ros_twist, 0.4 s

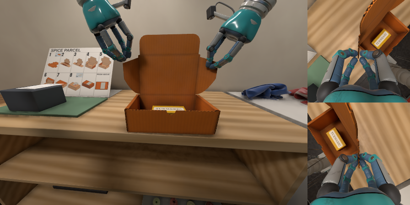R 516 -138 165, 23 43 -87, 29 -89 -36, 2, tips 0 -7 123, 8 0 122, 0 8 122, -8 0 121. L 496 125 189, 33 -37 -87, -10 -93 36, 12, tips 0 13 122, 12 0 122, 0 -13 122, -11 0 121. Base. Camera 171 8 161, 94 8 -33, 9 -100 0

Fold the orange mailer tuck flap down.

right_twist: {linear: {x: 0.006, y: -0.002, z: 0.000}, angular: {x: 0.00, y: 0.01, z: 0.16}}
right_gripper: {position: 0.000}
right_thumb: {thumb_x: 0.000, thumb_y: 0.000, thumb_z: 0.000}
right_index: {index_x: 0.000, index_y: 0.000, index_z: -0.002}
right_middle: {middle_x: 0.000, middle_y: 0.000, middle_z: 0.000}
right_ring: {ring_x: 0.000, ring_y: 0.000, ring_z: 0.000}
left_twist: {linear: {x: 0.007, y: -0.009, z: 0.094}, angular: {x: -0.60, y: 0.49, z: 0.41}}
left_gripper: {position: 0.039}
left_thumb: {thumb_x: 0.000, thumb_y: 0.024, thumb_z: 0.003}
left_index: {index_x: 0.022, index_y: 0.000, index_z: 0.003}
left_middle: {middle_x: 0.000, middle_y: -0.023, middle_z: 0.003}
left_ring: {ring_x: -0.025, ring_y: 0.000, ring_z: 0.003}
cmd_vel: {linear: {x: 0.000, y: 0.000}, angular: {z: 0.000}}
